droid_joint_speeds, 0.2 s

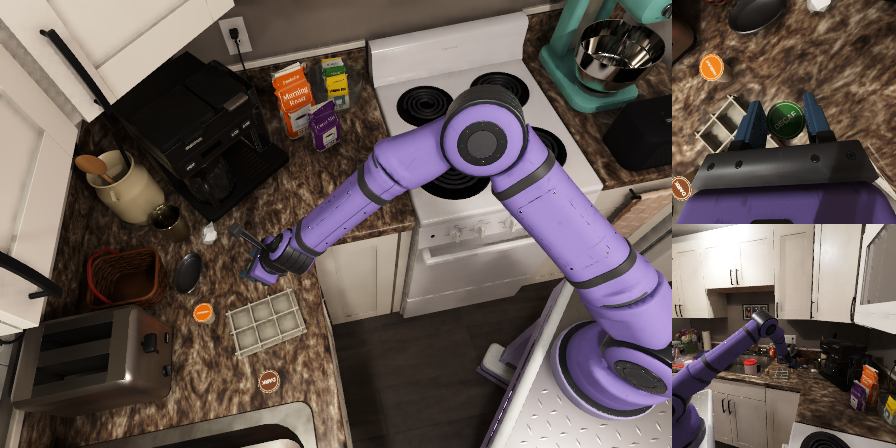R joints 8 50 36 98 -110 21 -88, 966 153 100, 64 20 -74, 30 -95 1, 46. Camera 523 328 950, 35 -37 -86, -82 -57 -8

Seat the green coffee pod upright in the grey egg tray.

[0.09, -0.23, 0.21, 0.44, -0.29, 0.11, 0.33, 0.57]
